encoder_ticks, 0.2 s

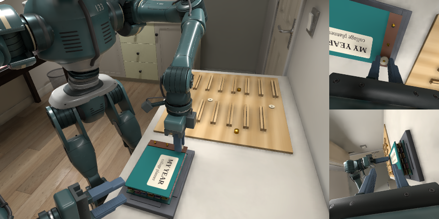R joints 80 41 -122 51 19 78 -37, 557 -209 105, 7 99 -14, 5 -14 -99, 40. L joints 96 8 -113 71 -77 70 87, 521 18 67, 0 -1 -100, -46 89 -1, 19. Torso joints 423. Base. Camera 863 -327 521, -63 54 -56, 68 73 -6
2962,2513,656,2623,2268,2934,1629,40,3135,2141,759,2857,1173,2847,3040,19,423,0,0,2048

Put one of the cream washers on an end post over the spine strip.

2962,2513,656,2623,2268,2934,1629,40,3133,2140,758,2856,1172,2845,3040,34,423,0,0,2048
